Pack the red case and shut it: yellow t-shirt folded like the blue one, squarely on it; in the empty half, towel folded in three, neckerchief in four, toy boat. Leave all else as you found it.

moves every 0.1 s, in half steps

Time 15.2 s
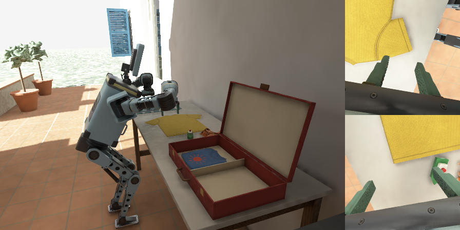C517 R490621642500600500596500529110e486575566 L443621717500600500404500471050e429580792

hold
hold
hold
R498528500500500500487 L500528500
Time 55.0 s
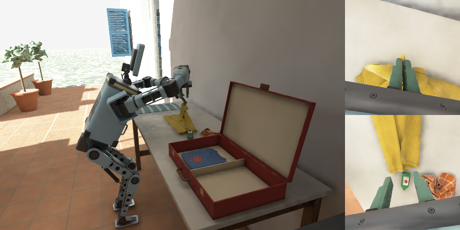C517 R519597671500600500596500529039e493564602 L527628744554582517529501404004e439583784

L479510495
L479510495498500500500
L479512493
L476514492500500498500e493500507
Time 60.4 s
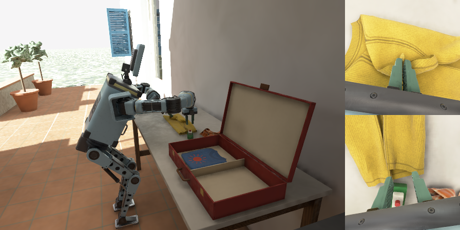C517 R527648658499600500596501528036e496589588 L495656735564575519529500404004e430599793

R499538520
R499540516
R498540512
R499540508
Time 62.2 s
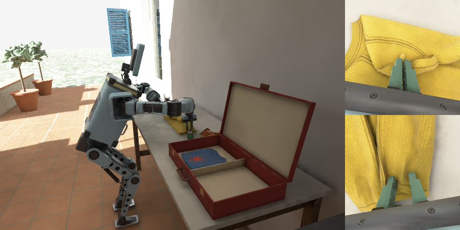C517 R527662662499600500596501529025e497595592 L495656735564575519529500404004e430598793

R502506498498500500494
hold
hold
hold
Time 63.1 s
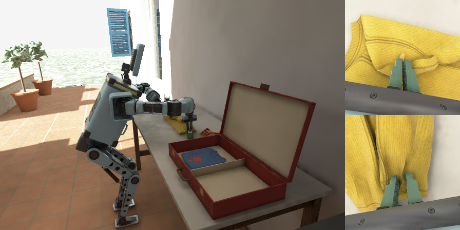C517 R527662662499600500596501529010e497595593 L495656735564575519529500404004e430598793

hold
hold
hold
R500506500500500500497
hold
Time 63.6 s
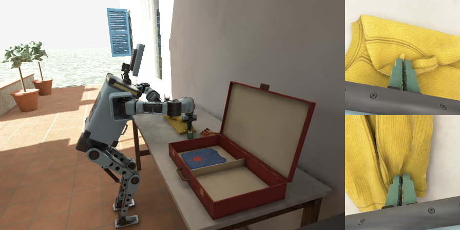C517 R527662662499600500596501529005e497595592 L495656735564575519529500404004e430598793

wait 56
R502500498
R506494497
R508488497500500500495
R508484497
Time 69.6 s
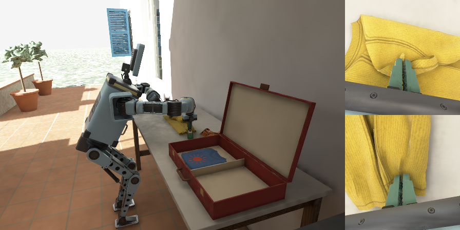C517 R528661662499600500596501529003e497595592 L495656735564575519529500404004e430598793

R508482497
R508482497
R508484497
R506488497
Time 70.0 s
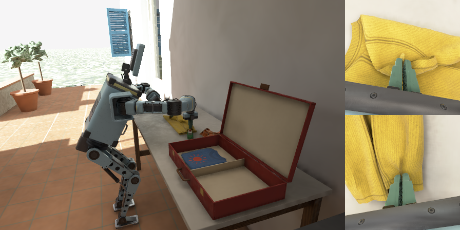C517 R529658661499600500596501529003e497593592 L495656735564575519529500404004e430598793

R504494497
hold
hold
hold
R504498499 L505492503
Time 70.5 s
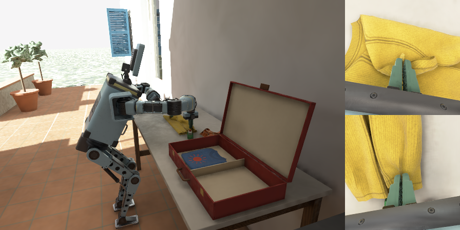C517 R530657661499600500596501529003e497593592 L495656735564575519529500404004e430598793

R508498499 L509484505
R510496498 L513478506
R510498498 L513478506
R512496498 L515476506
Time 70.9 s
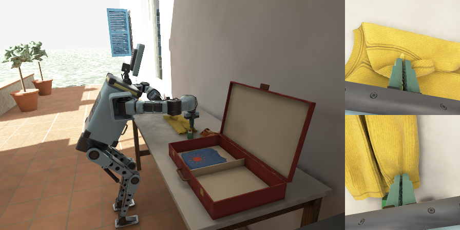C517 R532656660499600500596501529003e497593592 L497652736564575519529500404004e430596793

R512496498 L517478507500500502500
R512496498 L521476507
R514496498 L523476506499500504500
R516496497 L524476508499500504500
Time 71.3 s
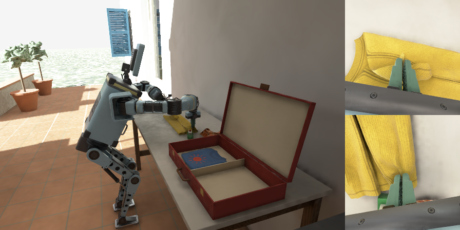C517 R535655660499600500596501529003e498593593 L502647737562576519529500404004e430593793

R514496498 L526476508499500504500e504478497
R514498498 L526474508499500504500
R516500497 L526474508499500504500
R516504499 L526474510499500504500
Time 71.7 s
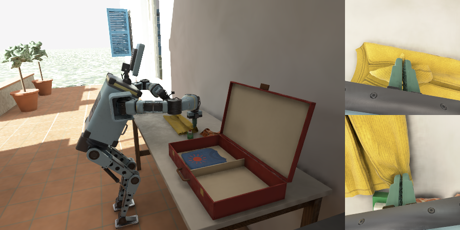C517 R538655660499600500596501529003e498593594 L507642739560578518529500404004e431589792

R516506501 L528474510499500504500
R514508502 L528472508499500504500
R514508502 L528472508
R516506501 L528472510499500504500
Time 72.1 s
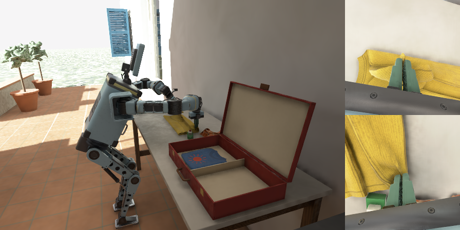C517 R541656660499600500596501529003e498594597 L513636741558580517529500404004e433587791

R516506501 L528474510499500504500
R514506502 L528478510499500504500
R514508502498500498500 L526484508e509486491
R514506502 L528488510
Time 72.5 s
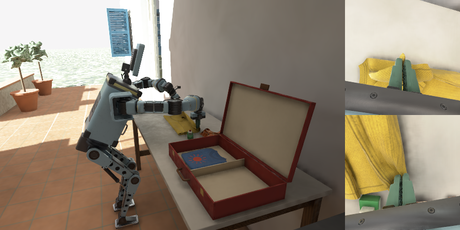C517 R544658661500600500596501529003e498595600 L519631743555582516529499404004e435584789

R512506500 L530494509
R512504500e502494512 L530498509
R512506500 L530504509
R512504502 L528504510
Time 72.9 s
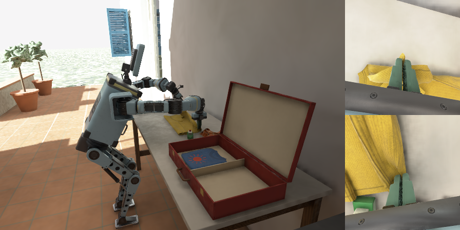C517 R547659661500600499596500529003e499595602 L525631745555582516529499404004e437584786

R511506502 L526504508
R510504500 L523502506
R508504501 L519504505
L504504501
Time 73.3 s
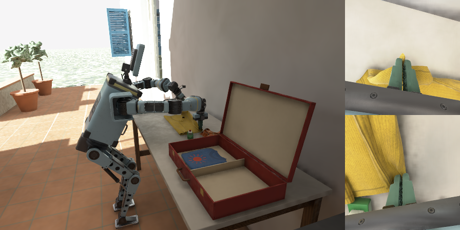C517 R549660661500600499596500529003e499595604 L530632746555582516529499404004e439585784

R498502500 L488504498
L479506495
R496500499 L476508492
R496500499 L477510494
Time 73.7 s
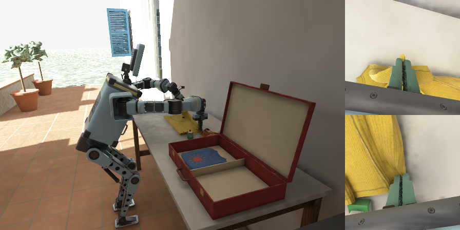C517 R549660661500600499596500529003e499596604 L527633745555582516529499404004e438586786

R496500499 L477512494e493498507
R496500499 L476516492e493500507
R496500499 L476520492502500498500e493504507
R496498499 L477522494
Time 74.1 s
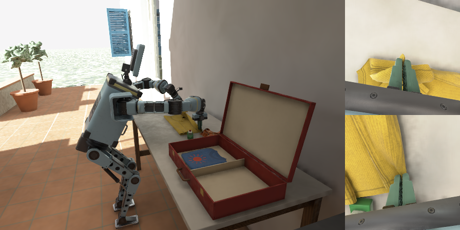C517 R548660661500600499596500529003e499596603 L522636744556581517529500404004e436586788

R496500499 L477522494501500496500
R495502497 L474526492
R495502497 L474526490500500498500
R496502499 L474526492501500496500
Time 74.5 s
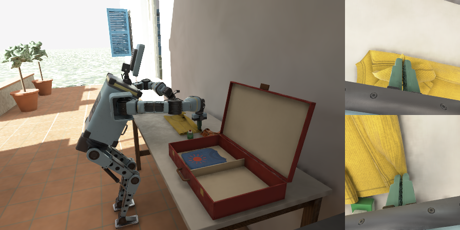C517 R547660660500600499596500529003e499595601 L516641742558580517529500404004e434589790

R496500499 L474526492501500496500
R494500499 L474526492501500496500
R496502499 L474526492
R496504499500500502500 L474528492501500496500
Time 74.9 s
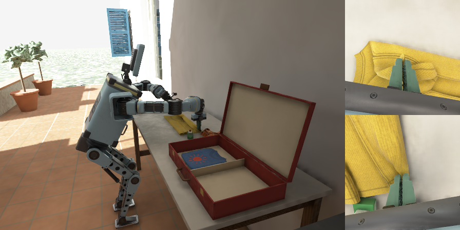C517 R546660660500600499596500529003e498595600 L511647740560578518529500404004e432593791

R494502499 L474526492e495510505
R494502499 L474524490501500496500e495510505
R496502499 L474524490e496514503
R495504497 L474524492501500496500e495514505
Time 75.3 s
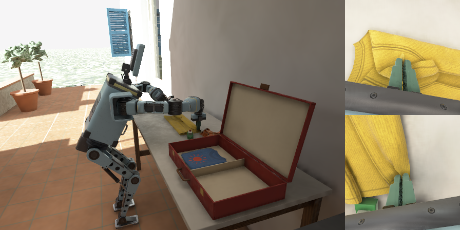C517 R545661660499600499596501529003e498596600 L505652738563576519529500404004e431595792

L474520492
R496502499 L472516490
L472510492
R496502499 L472508492500500500500
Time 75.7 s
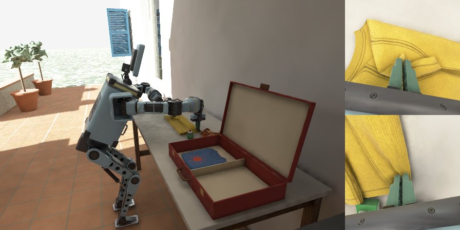C517 R544661660499600499596501529003e498596599 L500656737564575519529500404004e430598793

R496502499 L472504492
L472502492
R498502498 L474502492
R496502499 L479502493
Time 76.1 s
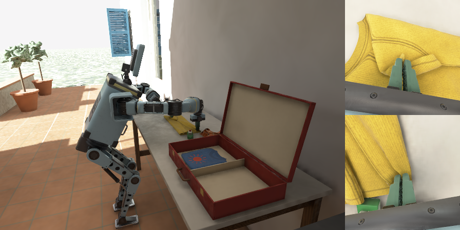C517 R543661659499600499596501529003e498596598 L494656735564574519529500404004e429599793

L481502495
R498502498 L487502496e500496500
hold
R500502500
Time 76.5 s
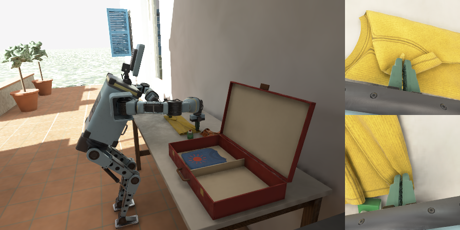C517 R543661659499600500596501529003e498596598 L491657734564574519529500404004e429599793

hold
hold
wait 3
R498500498500500500510
R496500499500500500517
